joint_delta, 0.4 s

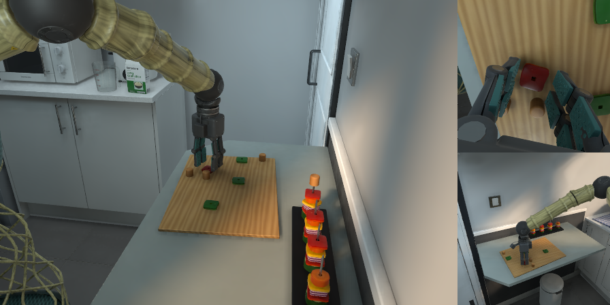R joints 116 28 48 95 -67 -61 5, 789 -123 42, -1 1 -100, 74 -67 -1, 46. Torso joints 685. Camera 637 -1072 525, 20 88 -43, 98 -22 1

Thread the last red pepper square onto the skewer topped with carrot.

R488500502499489506506500 T501
